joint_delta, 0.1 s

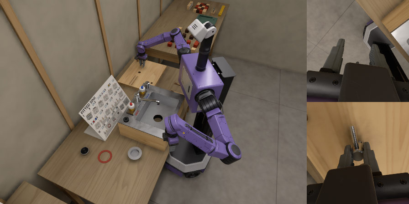R joints 77 99 77 86 73 76 -91, 335 -643 67, 0 0 -100, -82 57 0, 23. L joints 153 101 53 128 -15 -156 100, 340 399 327, 0 0 -100, 0 -100 0, 51. Torso joints 765. Base. Camera 540 917 1323, -13 -64 -76, -98 20 0

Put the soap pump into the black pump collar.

R503506508507492513497477 B500500500
